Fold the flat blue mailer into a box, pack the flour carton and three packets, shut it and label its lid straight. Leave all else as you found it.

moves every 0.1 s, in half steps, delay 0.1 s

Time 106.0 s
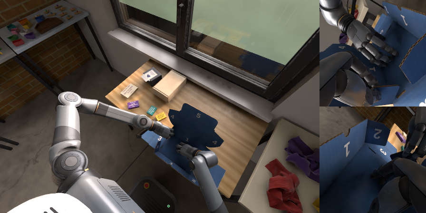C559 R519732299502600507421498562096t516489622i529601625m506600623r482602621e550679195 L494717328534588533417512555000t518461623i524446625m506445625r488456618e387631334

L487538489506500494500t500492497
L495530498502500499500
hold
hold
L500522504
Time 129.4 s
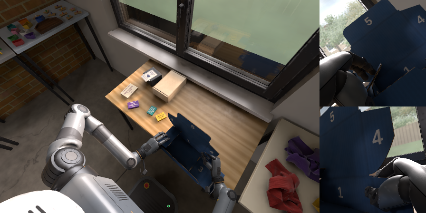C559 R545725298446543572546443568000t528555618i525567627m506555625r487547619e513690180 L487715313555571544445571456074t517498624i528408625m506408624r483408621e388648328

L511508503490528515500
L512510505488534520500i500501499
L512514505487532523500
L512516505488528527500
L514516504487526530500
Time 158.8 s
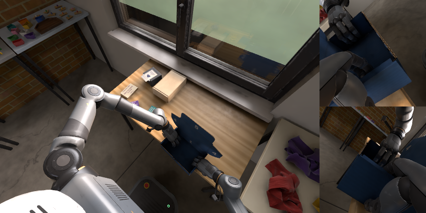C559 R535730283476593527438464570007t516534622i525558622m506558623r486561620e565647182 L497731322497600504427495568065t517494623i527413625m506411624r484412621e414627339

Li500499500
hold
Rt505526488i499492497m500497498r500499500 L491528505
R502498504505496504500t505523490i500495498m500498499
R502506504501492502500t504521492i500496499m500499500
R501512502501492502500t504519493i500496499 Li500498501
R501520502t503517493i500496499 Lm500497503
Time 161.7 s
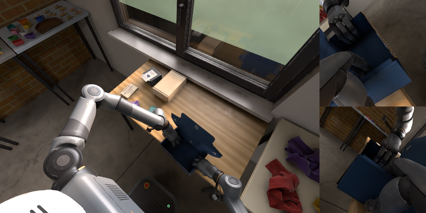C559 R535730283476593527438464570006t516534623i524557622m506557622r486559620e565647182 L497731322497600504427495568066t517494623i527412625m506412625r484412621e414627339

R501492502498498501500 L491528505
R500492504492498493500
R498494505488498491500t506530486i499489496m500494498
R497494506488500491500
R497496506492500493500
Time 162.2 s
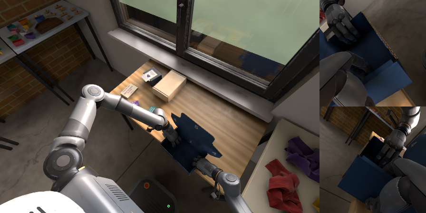C559 R535729283483597519435475572004t516537622i524557623m506559623r486560620e567642185 L497731322497600504427495568065t517494623i527413625m506413625r484412621e414627339

Li500498499m500497502
R500498504
hold
Li500498500
Lm500496502
hold
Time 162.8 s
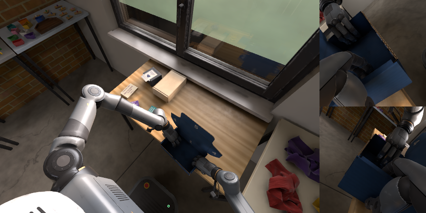C559 R535729283485598516435478572004t516537622i524557623m506558623r486560620e568640187 L497731322497600504427495568065t517494623i527413624m506412624r484412621e414627339

Li500497500
R500500504502500504500t505527488i499489496m500493497 Lm500496503
R499506503511496512500t505524490i499491497m500494498 Li500498501
R501512502519494519500t504522491i499492497r500498500 Li500498501
R501516502517496514500t504521492i499493497m500496498r500499500
R501524502t504520493i500494498 L491528505
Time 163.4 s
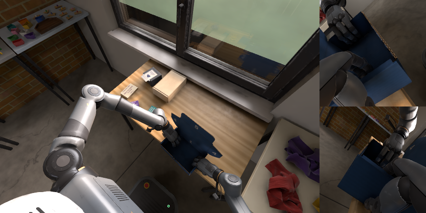C559 R535730283477594524435466568005t516535623i524557623m506557623r486559620e566645185 L497731322497600504427495568066t517494623i527412625m506412625r484412621e414627339

R501530502t504520493m500497499r500499500
R501536502t502519494
Rt502518494m500497499
Li500498499
Rt502517494r500498500
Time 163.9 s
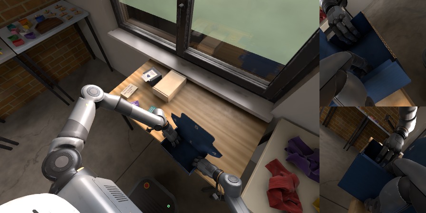C559 R535730283477594525435467568006t517535623i525558623m506557623r486559621e565646185 L497731322497600505426495568066t517494623i527412625m506411625r484412621e414627339

R500534500
R500530500502498504500t502520493i499492498r500498499 L493520504t500503500i500498500m500494502r500497500
R502510504490492494500t503523491i499490497m500496498r500497499 L494480506t500504500i500498500m500492501r500496500
R505488504480488484500t503524491 L494434506m500492501e489448504
R505484504486492487500i499489496m500494498 L501398506m500497500e481430503
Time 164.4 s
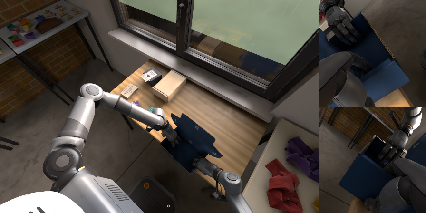C559 R535730283481597518431474568004t517537622i525558624m506558624r486559621e567644186 L496727322495600505427493567073t517497623i528409624m506406626r483409621e413625339

Rt502521491i499488495m500494497 L495390503501498502500t500504500i500497500m500500499r500497500e470430498
L482408512500482500500t500509500i501492500m500496498r499491500
L471434530499464498500t500513499i501491501m500490499r499490500
R502500499 L459462545498448496500t500511498i501492500m500489499r499488500
R501502502 L450478554498440496500i501495499m500493500
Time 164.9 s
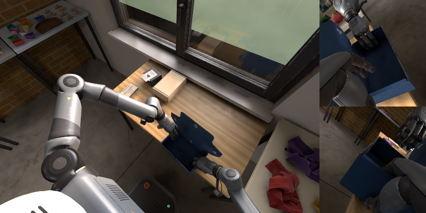C559 R536728283485598514429479567004t517538622i525559624m506558624r486558621e569639190 L492704327495600504415493553094t517509623i529399625m506397625r483399621e402609338

L445484555497436495500i500496499
L446486552499434494500
L448488551499436494500
R500500500 L448490555499436494500
L443494563498436496500
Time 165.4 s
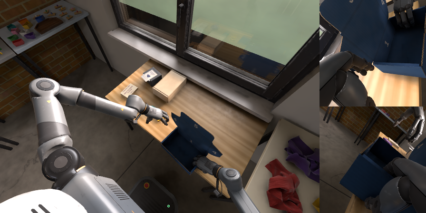C559 R536728283485598514429479567004t517538622i525559624m506558624r486558621e569639190 L478699342499600500400499496096t517513622i529395624m506393625r482393621e380605330

L439496567499434498500
L437500573500434500500
L435502574500436500500
L435504577502436499500
L435506577502434499500
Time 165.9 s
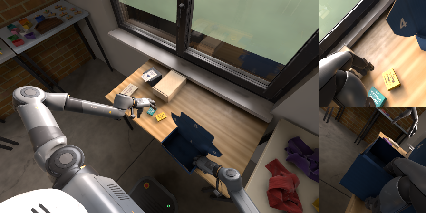C559 R536728283485598514429479567004t517538622i525559624m506558624r486558621e569639190 L461699361500600499420500440096t517513622i529395624m506393625r482393621e368605322

L433506573500434500500
L431506569500436500500
L427506562500436500500
L425506554501434502500
L423504546501434502500
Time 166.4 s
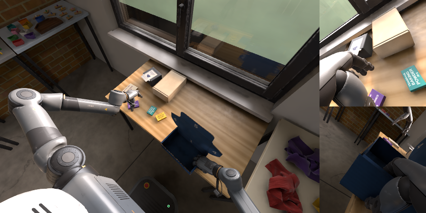C559 R536728283485598514429479567004t517538622i525559624m506558624r486558621e569639190 L441700380501600500469500405096t517513622i529395624m506393625r482393621e365605319

L423504538500436500500
L420506528500436500500
L417506523501436502500
L416504521499436503500e503494501
L415504519499436503500e504494503
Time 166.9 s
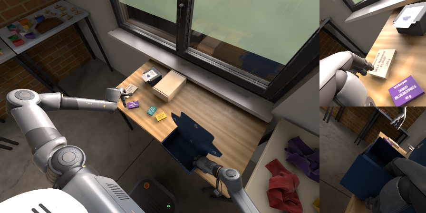C559 R536728283485598514429479567004t517538622i525559624m506558624r486558621e569639190 L419702388501600500530500405096t517513622i529395624m506393625r482393621e364605319

L415504519501436502500
L412506518501436502500
L413504520500436500500
L420504516500440500500
L450502509499464503500
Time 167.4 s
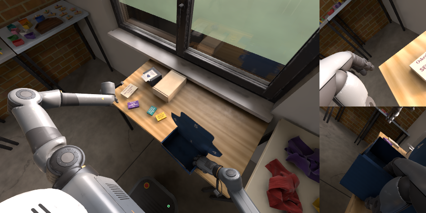C559 R536728283485598514429479567004t517538622i525559624m506558624r486558621e569639190 L396703394501600500579499439096t517513622i529395624m506393625r482393621e365605319

L483500502499488503500
hold
hold
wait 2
R497498499
R496498497 L498500501
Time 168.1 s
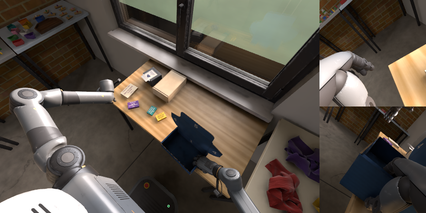C559 R536728283485598514429479567004t517538622i525559624m506558624r486558621e569639190 L392703394500600500585500447096t517513622i529395624m506393625r482393621e366606320

R496498497t501520492i499487495r500497499
hold
L499500498
hold
hold
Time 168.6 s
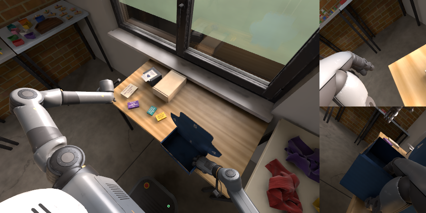C559 R535728283485598514429479567004t517538622i525559624m506558624r486558621e569638190 L391703394500600500585500447096t517513622i529395624m506393625r482393621e366605320

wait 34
B501500500
B510500499
B524500498
B539500497
B550500496
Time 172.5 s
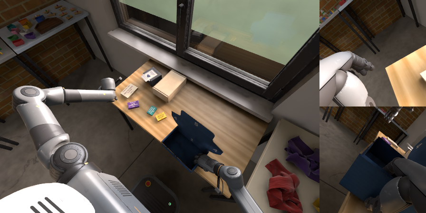C559 R539728287485598514429479567004t517538622i525558624m506558624r486558621e572638193 L395702399500600501585500447096t517513622i529395624m506393625r482393621e369605324

B555500496
B554500496
B548500496
B537500496
B522500498
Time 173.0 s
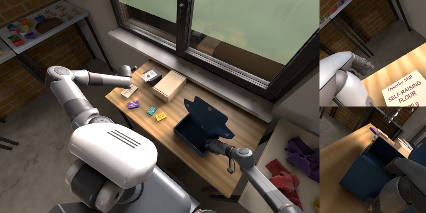C559 R558728308485598514430479568004t517538622i525558624m506558624r486558621e589638213 L416703422500600500584500446096t517513622i529395624m506393625r482393621e387605346

hold
hold
Ri499486494m500495498
hold
hold
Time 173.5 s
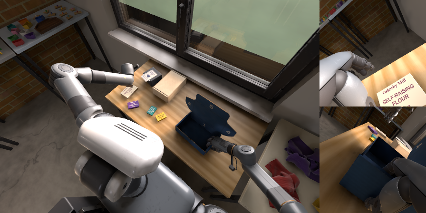C559 R560728310485598514430479568004t517538622i525558624m506558624r486558621e592638216 L418703424500600500584500445096t517513622i529395624m506393625r482393621e391605351

hold
hold
hold
hold
hold
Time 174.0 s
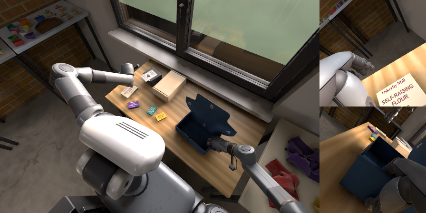C559 R560728310485598514430479568004t517537622i525558624m506558624r486558621e592638216 L418703424500600500584500445096t517513622i529395624m506393625r482393621e391605351

hold
hold
hold
hold
hold
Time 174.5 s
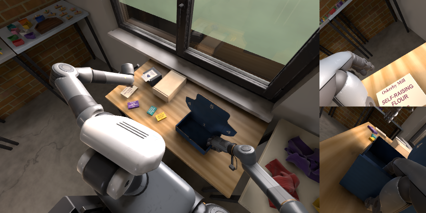C559 R560728310485598514430479568004t517537622i525558624m506558624r486558621e592638216 L419703424500600500584500445096t517513622i529395624m506393625r482393621e391605351

R500500500
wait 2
R512500516500498500500 L504522502500502500500
R523500537500494500500 L507542505500504500500
R533498555500492500500 L506534503
R539500561500492500500
R540500562500490500500
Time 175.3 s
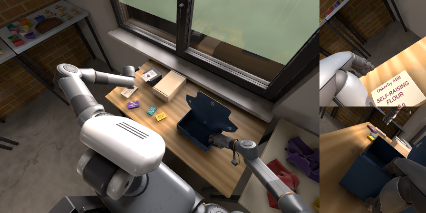C559 R564728317485598513427480566004t516537622i525558624m506558624r486558621e592640223 L420709425500600500583500444096t517513622i529395624m506393625r482393621e393608353

R539498561503490501500
R536498555503492501500
R527500544500494500500t501516494i499490496m500496499r500498499
R515498526t500505499i500496499m500499500r500499500
Rt500499500i500501500m500501500r500501500
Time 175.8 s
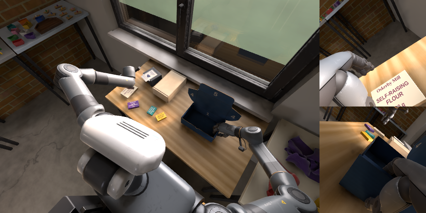C559 R574728332483598512422479559004t516537623i525558624m506558624r486558621e589645240 L420709425500600500583500444096t517513622i529395624m506393625r482393621e393608353

R502498499502500499500t500499500i500501500r500501500
Rt500499500i500502500m500502500r500502500
Rt500498500i500502500m500502500r500502500
Rt500493500i501506500m500506500r499507500
Rt500488500i501509500m500509500r499509500
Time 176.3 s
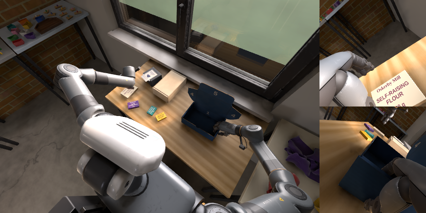C559 R575728333483598512422479559010t516534623i525561624m506561624r486561621e589645241 L420709425500600500583500444096t517513622i529395624m506393625r482393621e393608353

R499500498t500491500 L500500500
hold
hold
hold
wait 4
R500492500t501498500i500502500m500502500r500502500
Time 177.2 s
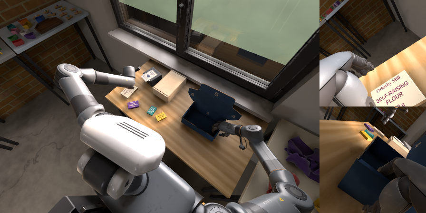C559 R575728333483598512422479559029t516524623i526570624m506570624r485570621e589645241 L420709425500600500583500444096t517513622i529395624m506393625r482393621e393608353

R500456500
R502416499
R504396495
R511402482
R527434455
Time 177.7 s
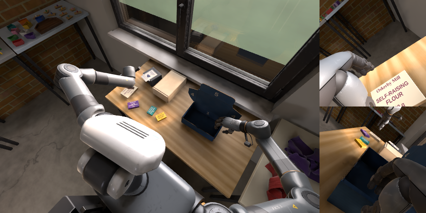C559 R575710332484598513422479559033t517522623i526572624m506572624r485572621e593635237 L420709425500600500583500444096t517513622i529395624m506393625r482393621e393608353

R544466427
R553490410
R556496408
R557498410
R555492423501502502500t500496500i500503500m500503500r500503500
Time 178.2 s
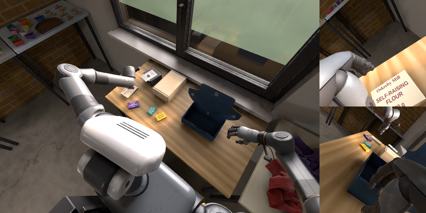C559 R588703312483598513422479559033t517522623i526572624m506572624r485572621e595627220 L420709425500600500583500444096t517513622i529395624m506393625r482393621e393608353

R540474477511514503500
R524454535521526504500m500503500
R512444569525530507500
R508442583525530507500
R507442586525530507500e502502508
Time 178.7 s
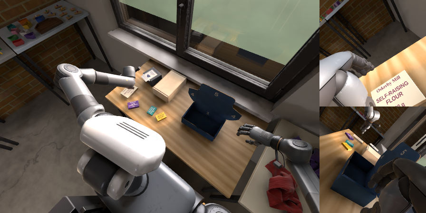C559 R596693315483594530435466568040t517518623i526575624m506575624r485575621e593625210 L420709425500600500583500444096t517513622i529395624m506393625r482393621e393608353

R511440584525532507500e500506504
R517436578522538510500
R523432572521542516500
R530432568519544517500
R532434565517544518500
